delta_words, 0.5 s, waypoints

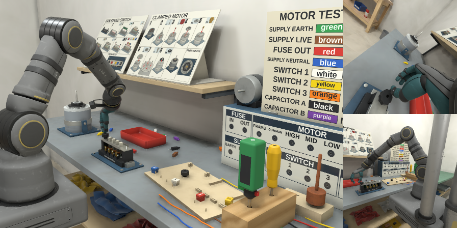R -251 354 1216, 0 100 0, -40 0 92, 18, tips 19 31 102, 20 62 105, 5 62 105. Base. Camera 442, 0 23 97, 100 0 0

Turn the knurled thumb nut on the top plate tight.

R left 16 down 2 near 20 tipaway 0 open 23t487476502i500500500m500500500 B500500500
